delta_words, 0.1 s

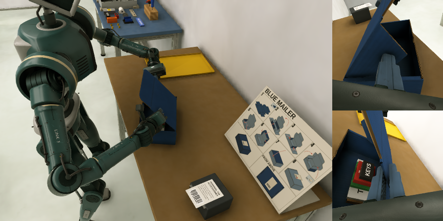R 3 754 855, 26 25 93, 72 -70 -2, 8. L -19 779 1073, 8 31 -95, -93 37 4, 0. Base. Camera 1763, 3 66 75, 100 -4 0

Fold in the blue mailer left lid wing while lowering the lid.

R left 9 down 15 away 1 cw 1 tipright 9 close 8 L left 3 down 16 away 7 tipright 4 open 1
